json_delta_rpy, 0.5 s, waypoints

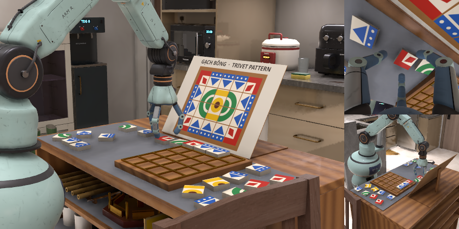R 509 127 46, -1 0 -100, 2 -100 0, 72, tips 0 -44 147, 38 22 147, -38 22 147. Base. Camera -385 -1038 418, 61 76 -21, 78 -63 0

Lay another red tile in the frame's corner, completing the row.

{"arm": {"position": {"x": 0.6, "y": 0.8, "z": -19.3}, "rotation": {"roll": 0.0, "pitch": 0.0, "yaw": -1.5}, "grip": 0.32, "thumb": {"thumb_x": 0.0, "thumb_y": 13.2, "thumb_z": 0.0}, "index": {"index_x": -11.4, "index_y": -6.4, "index_z": -0.3}, "middle": {"middle_x": 11.0, "middle_y": -6.3, "middle_z": 0.0}}}
